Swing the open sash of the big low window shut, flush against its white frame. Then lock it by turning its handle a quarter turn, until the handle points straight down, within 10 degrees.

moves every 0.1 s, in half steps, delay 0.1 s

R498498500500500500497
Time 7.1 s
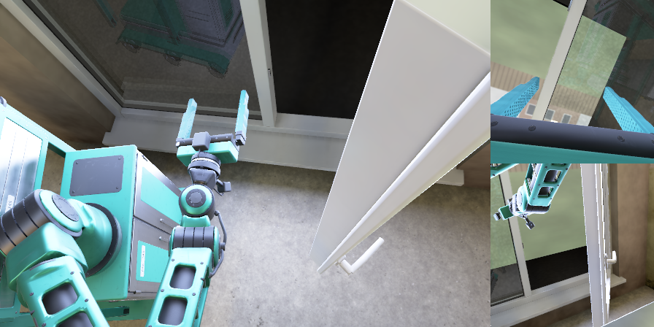C568 R460679360510516598403522506128e447618201

R504502485498498496500
R512510461493496491491
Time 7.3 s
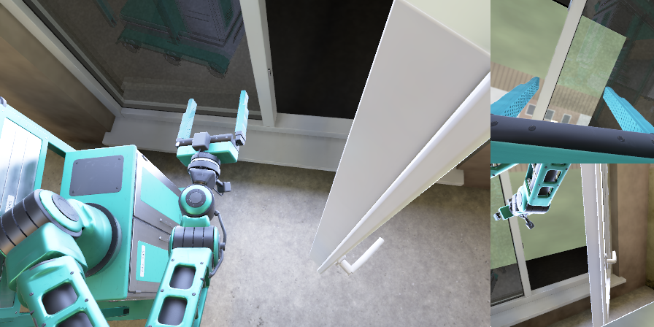C568 R460679359510516598403522506128e447618201

R519516438488494483500
R526522421486492479492
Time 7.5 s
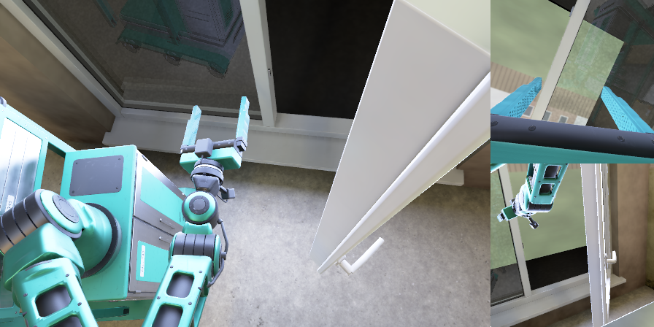C568 R462680354509519598404527503119e443615199

R534526406483490476500e440476466
R539530391483488472491e440478468
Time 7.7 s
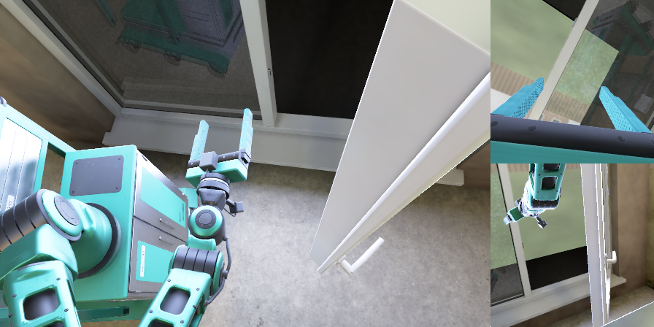C568 R465683345508524597406535499111e436610196

R540532387483486470500e449480479
R538532389483486472491e464486486
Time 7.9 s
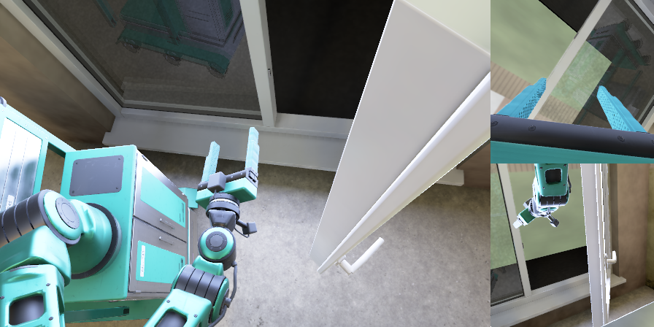C568 R470687333506530595411545492102e427606192

R542532385485486471500
R544532385485484469492
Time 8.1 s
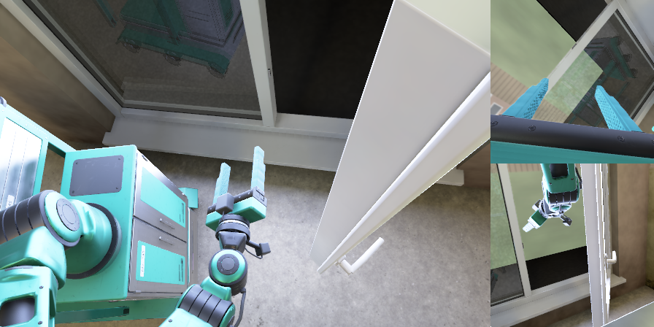C568 R474690320505535594417553484093e421603190

R544532387487482469500
R542530389489482471494
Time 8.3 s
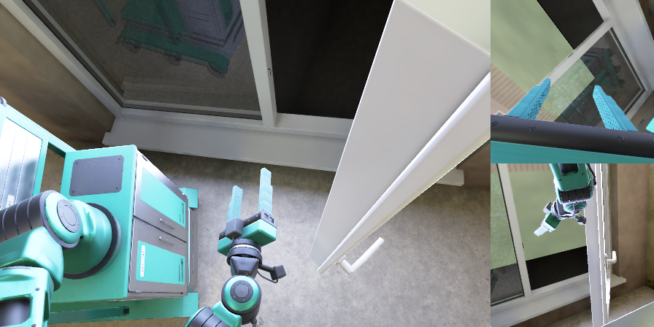C568 R479694308503540592425561476085e417601189

R546530386489482471500
R547530390491482473494e523530493
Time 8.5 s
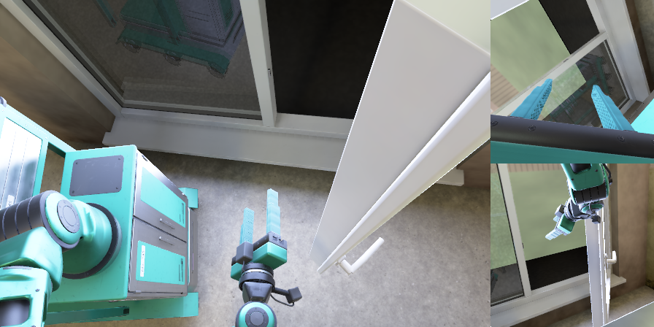C568 R484697295501543590434568469079e415600189

R549530392491482473500e531540493
R552532390493482471494
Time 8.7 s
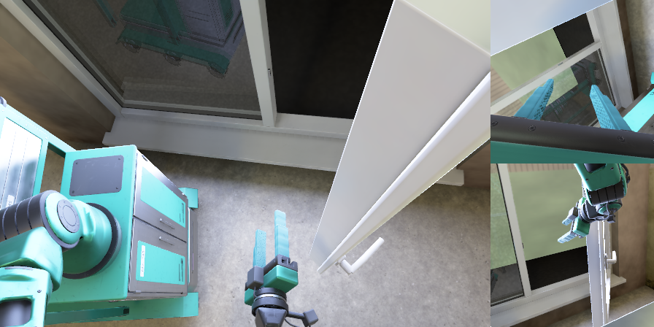C568 R489701283500546589443573462073e415601188

R555532397495480470500
R561534399495478470496
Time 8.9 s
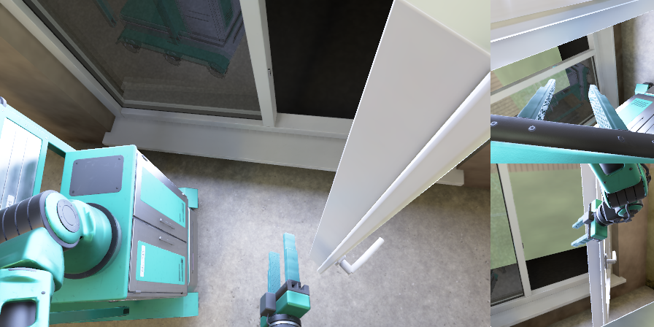C568 R495704271499548588455578457067e416604187

R571536408495478468500
R579542415494478466497
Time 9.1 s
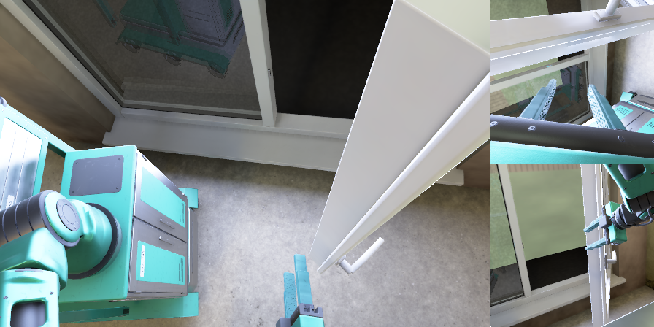C568 R502708260497550587468582452063e421608187

R590546436496476464500
R600550459496474462500
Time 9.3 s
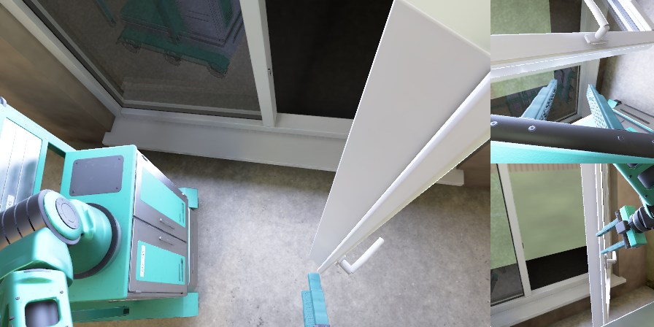C568 R511713250496552585483584448060e427615187

R604554493496476462500
R605556521496478464500
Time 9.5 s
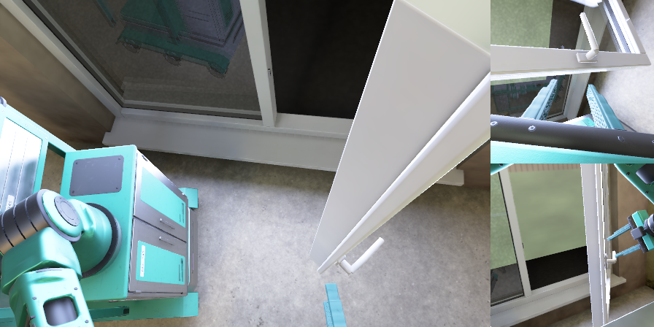C568 R522718247494553584500584446060e436624189

R601558545497478468500
R591554563497480470500
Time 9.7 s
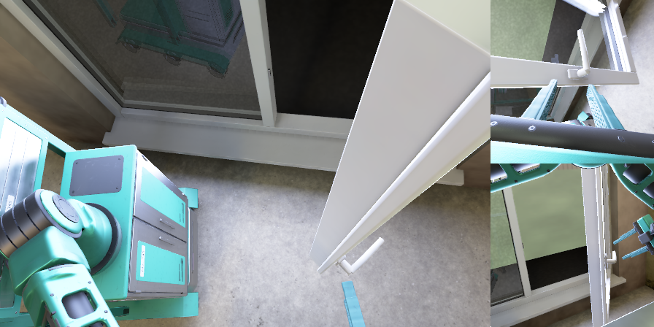C568 R534725249494555583516583446060e445633194

R574548568499484474500
R562544570500486478500
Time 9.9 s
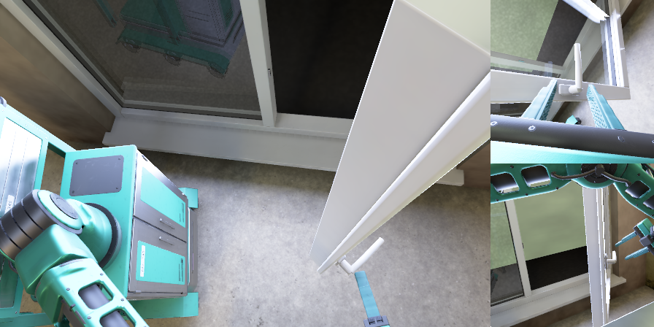C568 R543731255493557582528580447060e454641201

R545536560500490484500
R529526549499494488500
